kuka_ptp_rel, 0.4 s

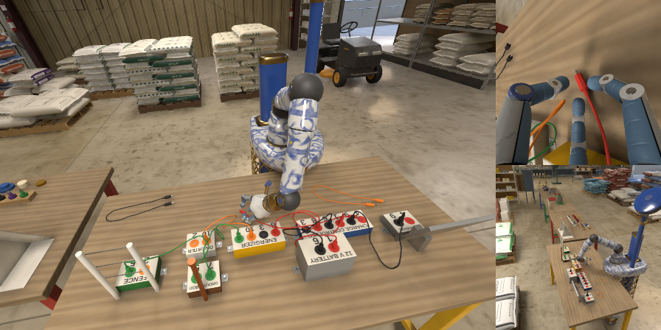R joints 4 56 -12 106 -35 55 -26, 353 -223 38, -54 -50 -68, 49 47 -73, 28, tips 0 -22 147, 19 11 147, -19 11 147. Torso joints 578. Base. Camera 963 -264 714, -80 8 -60, 14 99 -6

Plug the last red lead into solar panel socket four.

PTP_REL {A1 1.35, A2 0.56, A3 -0.42, A4 2.05, A5 -1.42, A6 -5.64, A7 0.21}
GRIP(28.0)
